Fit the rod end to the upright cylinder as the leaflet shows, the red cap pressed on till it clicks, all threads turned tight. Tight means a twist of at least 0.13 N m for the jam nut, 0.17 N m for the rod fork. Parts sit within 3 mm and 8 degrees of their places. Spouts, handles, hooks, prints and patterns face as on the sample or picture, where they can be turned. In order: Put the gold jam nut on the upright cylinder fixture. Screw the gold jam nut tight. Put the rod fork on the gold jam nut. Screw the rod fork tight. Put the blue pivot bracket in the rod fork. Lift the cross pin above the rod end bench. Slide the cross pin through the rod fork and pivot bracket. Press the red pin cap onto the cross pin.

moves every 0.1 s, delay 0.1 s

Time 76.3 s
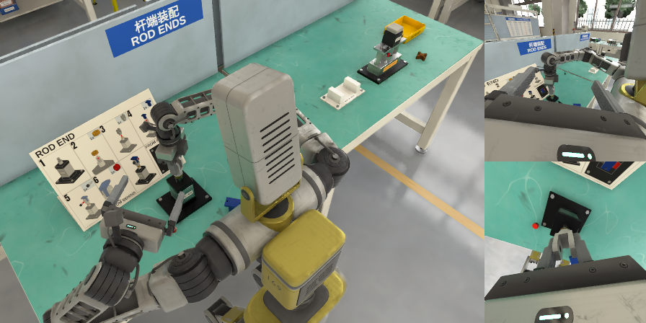C550 R446732439500600500534500594032e511683470 L452661370520507598596520479110e401717318

R500500500500557500500
R500500500500557500500e502489498
R500500500500556500500
R500500500500556500500
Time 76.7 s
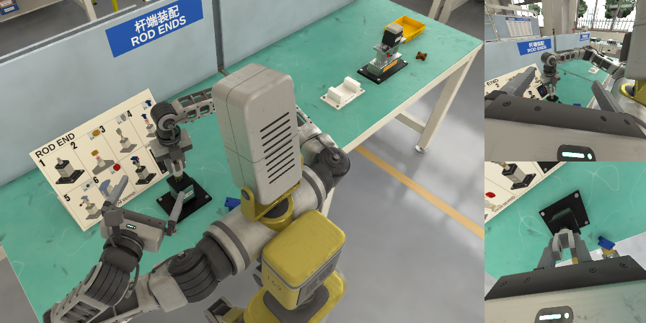C550 R446732439500600500593500537032e511680470 L452661370520507598596520479110e401717318

R500500500500557500500
R500500500500553500500
R500500500500534500500
hold
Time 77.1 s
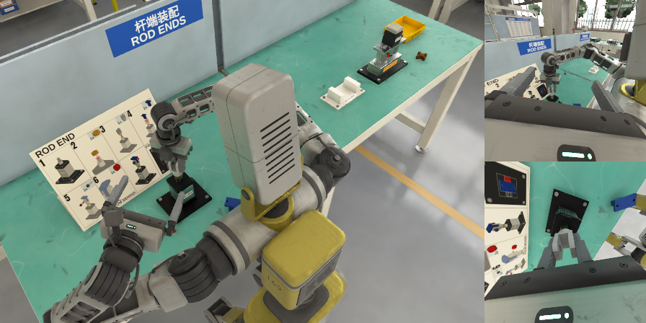C550 R446732439500600500592500462032e512677469 L452661370520507598596520479110e401717318

hold
hold
R500500500500500501522
hold
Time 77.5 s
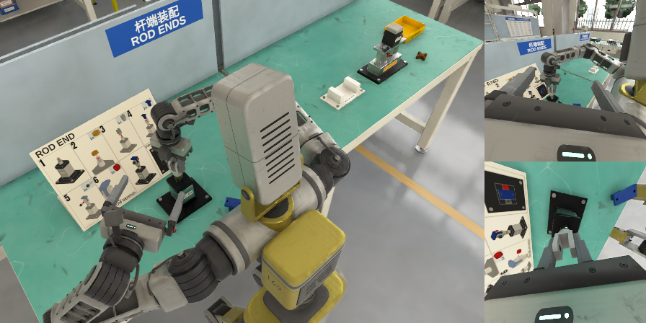C550 R446732439500600500590500457035e512676469 L452661370520507598596520479110e401717318

R500500500500500500500
hold
R500500500500488500500
R500500500500467500500
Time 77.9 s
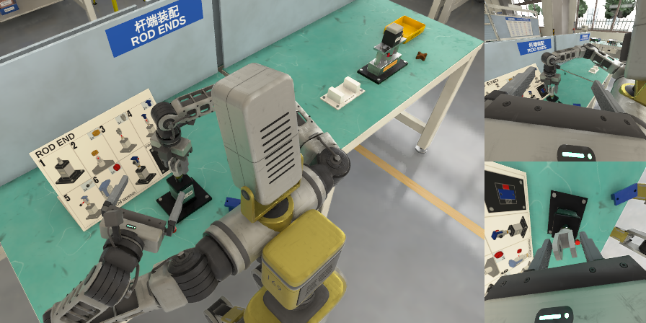C550 R446732439500600500591500459054e512676469 L452661370520507598596520479110e401717318

R500500500500452500500
R500500500500448500500
R500500500500447500500
R500500500500447500500
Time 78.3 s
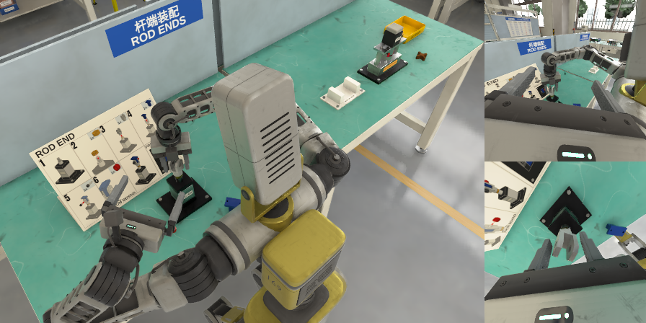C550 R446732439500600500597500526054e511679470 L452661370520507598596520479110e401717318

R500500500501447500500
R500500500500447500500
R500500500500447500500
R500500500500447500500
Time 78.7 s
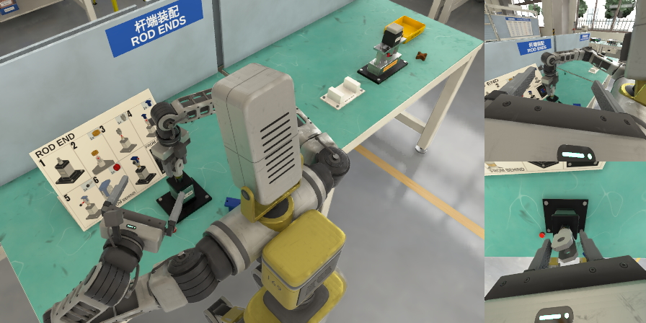C550 R446732439500600500550500587054e511682470 L452661370520507598596520479110e401717318

R500500500500447500500
R500500500500447501500
R500500500500447501500
R500501500500447500500
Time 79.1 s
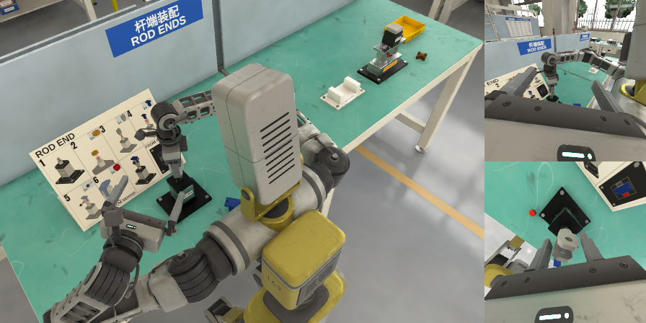C550 R446732439500600500474500597054e511685470 L452661370520507598596520479110e401717318

R500500500500447500500
R500500500500447500500
R500500500501447500500
R500500500501446500500
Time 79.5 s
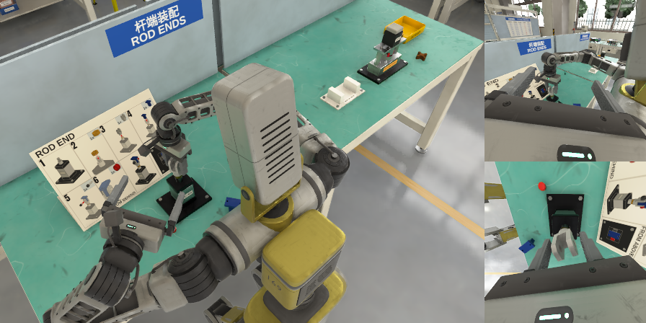C550 R446732439500600500414500550054e510687471 L452661370520507598596520479110e401717318

R500500500500446500500
R500500500500447500500
R500500500500447500500
R500500500500447500500
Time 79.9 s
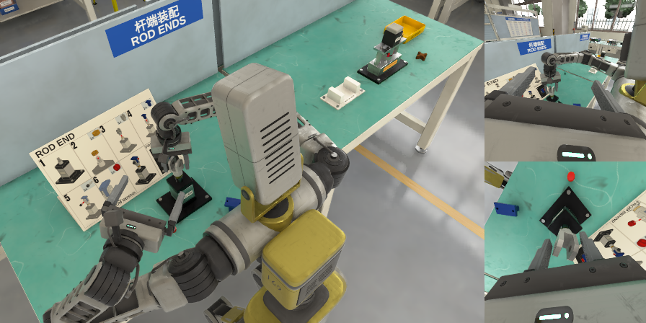C550 R446732439500600500403500474054e510688471 L452661370520507598596520479110e401717318

R500500500500447500500
R500500500500447500500
R500500500500459500500
R500500500500480500500
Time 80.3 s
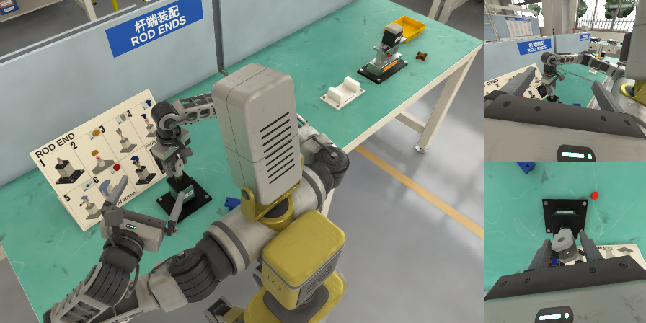C550 R446732439500600500448500414054e510690471 L452661370520507598596520479110e401717318

hold
R500500500500499500500
R500500500500500500475
hold
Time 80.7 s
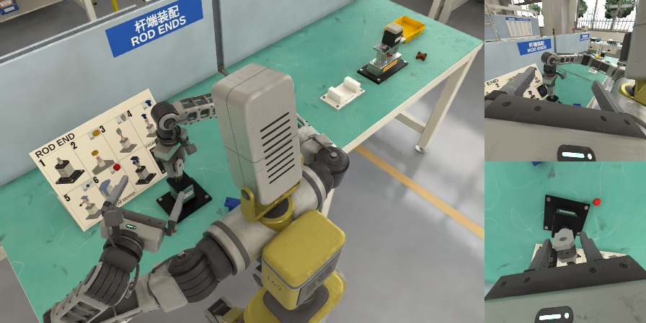C550 R446732439500600500458500409054e510690471 L452661370520507598596520479110e401717318

hold
R500500500500500500495
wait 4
R500500500500523500500
R500500500500547500500
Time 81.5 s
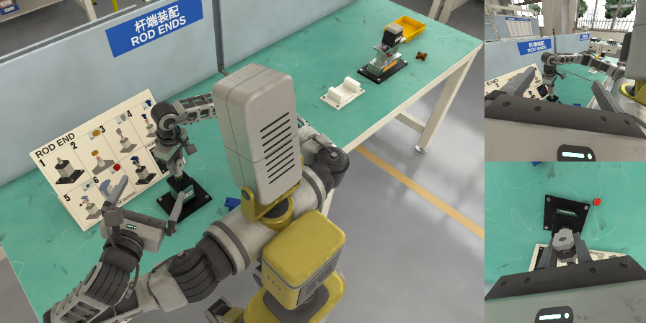C550 R446732439500600500457500410032e509690471 L452661370520507598596520479110e401717318

R500500500500556500500
R500500500500556500500
R500500500500557500500
R500500500500557500500e502493500
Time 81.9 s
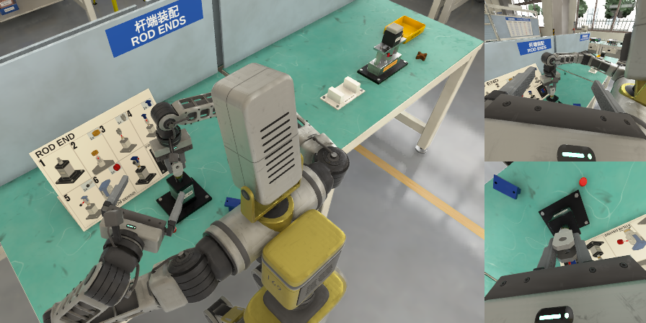C550 R446732439500600500407500462032e510689471 L452661370520507598596520479110e401717318

R500500500500557500500
R500500500500557500500
R500500500499557500500
R500500500499557500500
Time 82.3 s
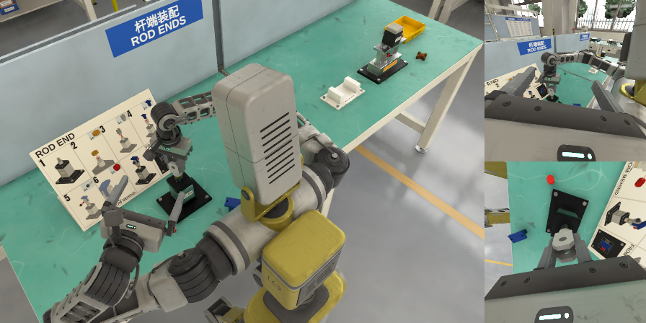C550 R446732439500600500410500544032e510687471 L452661370520507598596520479110e401717318

R500500500500556500500
R500500500500556500500
R500500500500557500500
R500500500500557500500
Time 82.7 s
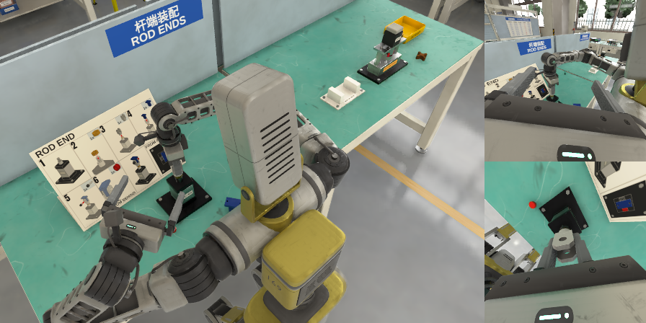C550 R446732439500600500483500598032e510684470 L452661370520507598596520479110e401717318

R500500500500557500500
R500500500500557500500
R500500500500557500500
R500500500500557500500
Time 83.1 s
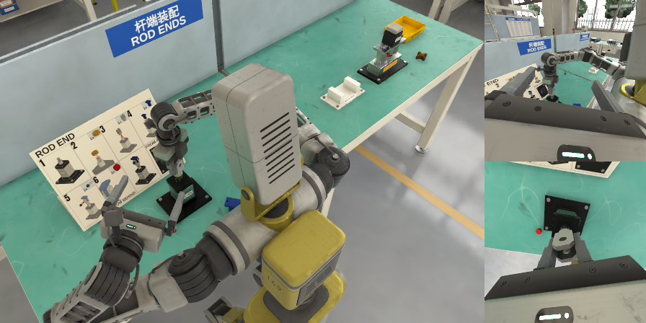C550 R446732439500600500553500585032e511683470 L452661370520507598596520479110e401717318

R500500500500556500500e502492499
R500500500500556500500
R500500500500557500500
R500500500500553500500
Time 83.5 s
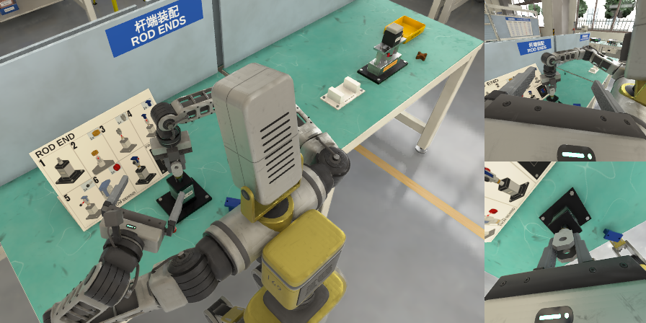C550 R446732439500600500598500518032e511680470 L452661370520507598596520479110e401717319

R500500500500534500500
hold
hold
hold
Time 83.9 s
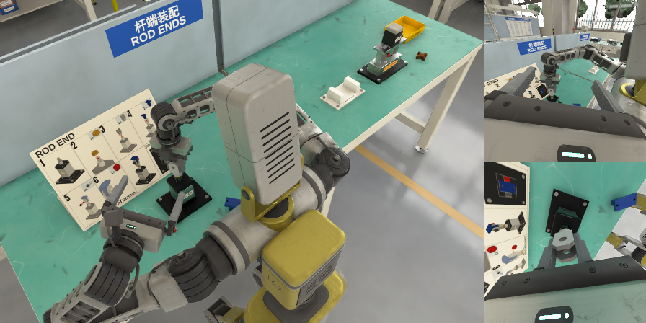C550 R446732439500600500594500467032e511678469 L452661370520507598596520479110e401717319

R500500500500500500522
hold
hold
hold
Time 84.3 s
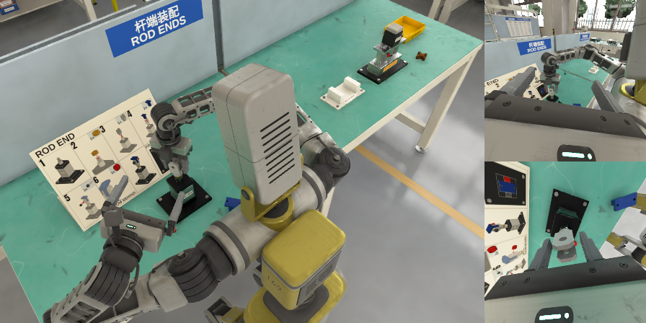C550 R446732439500600500594500467054e511678469 L452661370520507598596520479110e401717319

R500500500500488500500
R500500500500467500500
R500500500500453500500
R500500500500448501500
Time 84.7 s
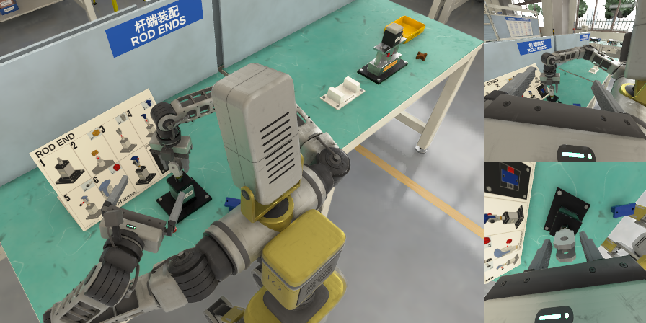C550 R446732439500600500599500488054e511679469 L452661370520507598596520479110e401717319

R500500500500447501500
R500500500500447500500
R500500500500447500500
R500500500500446500500
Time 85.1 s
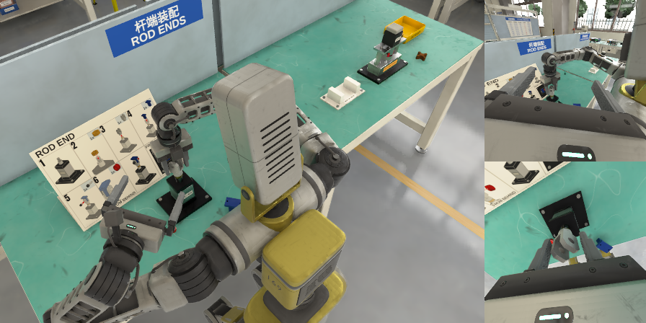C550 R446732439500600500579500561054e511682470 L452661370520507598596520479110e401717319

R500500500500446500500
R500500500501447500500
R500500500501447500500
R500500500500447500500
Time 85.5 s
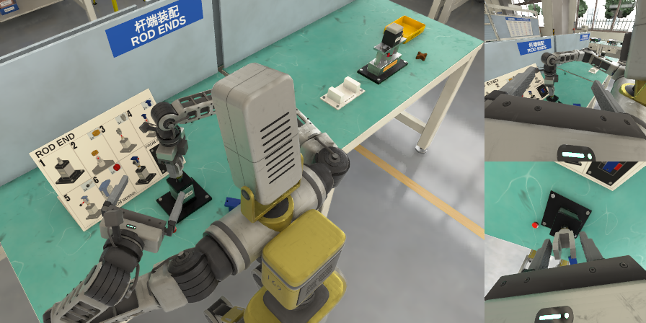C550 R446732439500600500512500599054e511684470 L452661370520507598596520479110e401717319

R500501500500447500500
R500500500500447500500
R500500500500447500500
R500500500500447500500
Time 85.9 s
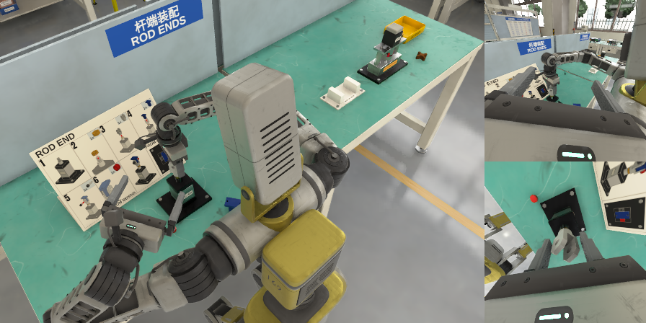C550 R446732439500600500439500579054e510687471 L452661370520507598596520479110e401717319

R500500500500447500500
R500500500500447500500
R500500500500447500500
R500500500500447500500
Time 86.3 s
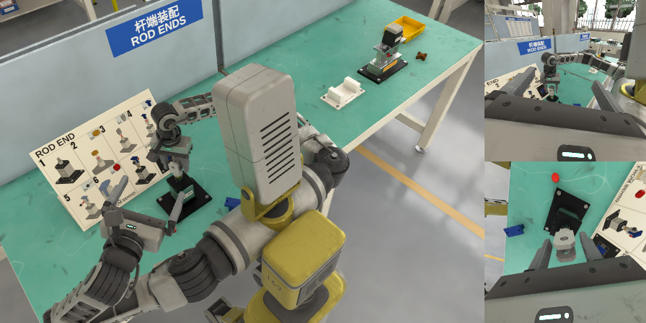C550 R446732439500600500401500513054e510688471 L452661370520507598596520479110e401717319

R500500500500447500500
R500500500500447500500
R500500500500447500500
R500500500500447500500
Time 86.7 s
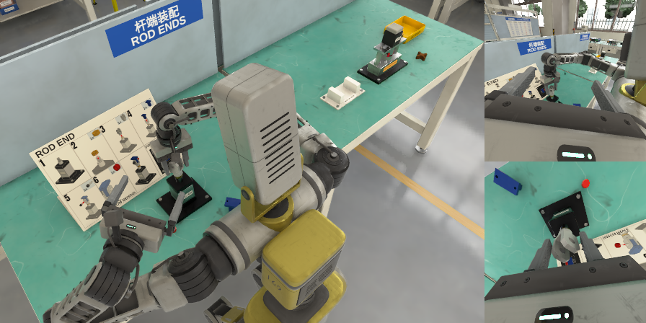C550 R446732439500600500421500439054e510690471 L452661370520507598596520479110e401717319

R500500500500458500500
R500500500500479500500
hold
hold
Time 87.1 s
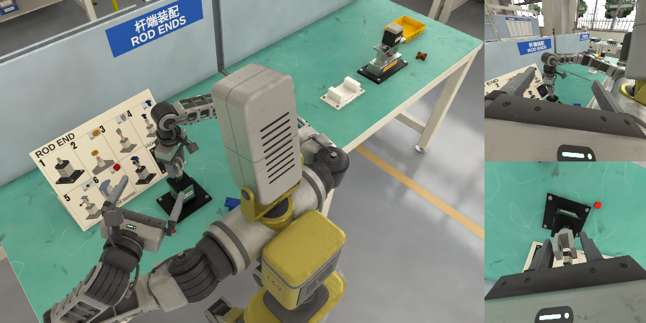C550 R446732439500600500467500406054e509691471 L452661370520507598596520479110e401717319

R500500500500500500475
hold
hold
R500500500500501500495
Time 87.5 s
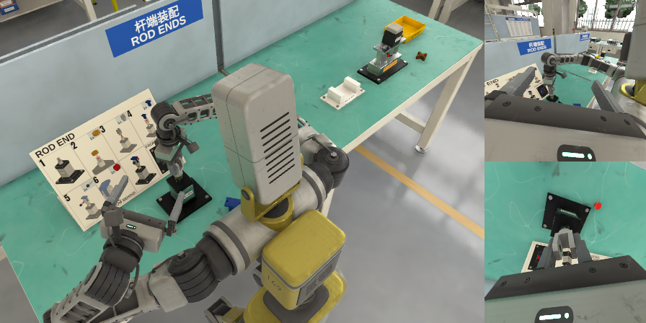C550 R446732439500600500468500405032e509691471 L452661370520507598596520479110e401717319

hold
hold
hold
hold
R500500500500523500500
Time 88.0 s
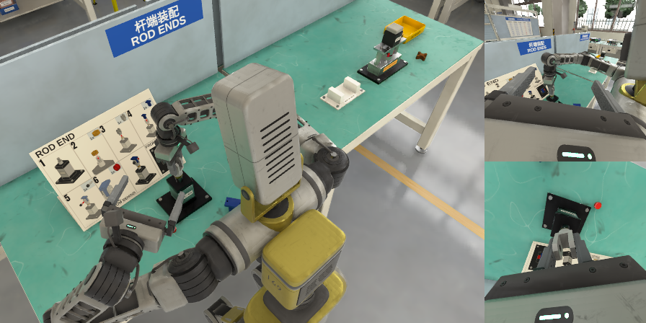C550 R446732439500600500467500406032e509691471 L452661370520507598596520479110e401717319

R500500500500546500500
R500500500500556500500
R500500500500557500500e502492500
R500500500500557500500
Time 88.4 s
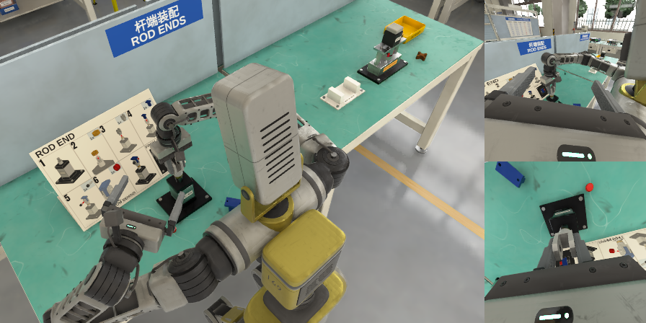C550 R446732439500600500417500444032e509690471 L452661370520507598596520479110e401717319

R500500500500556500500
R500500500500556500500
R500500500500557500500
R500500500500557500500
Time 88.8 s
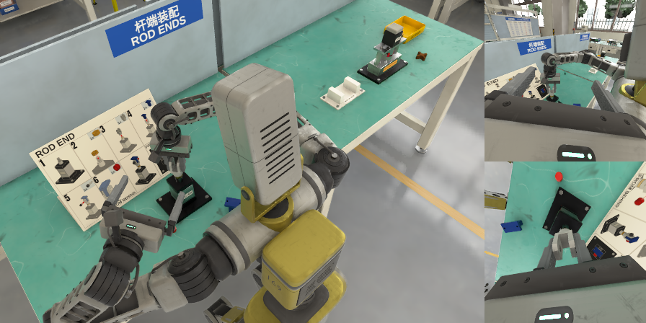C550 R446732439500600500403500524032e510687471 L452661370520507598596520479110e401717318

R500500500500557500500
R500500500500557500500
R500500500500557500500
R500500500500557500500
